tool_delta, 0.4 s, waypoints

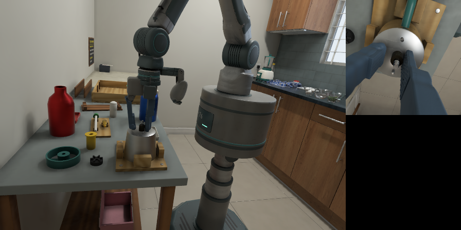R -58 240 597, 1 100 0, 97 -1 22, 28. Base. Camera 1171, 4 31 95, 99 -12 0

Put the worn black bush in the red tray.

R500500500500500500484 B500500500
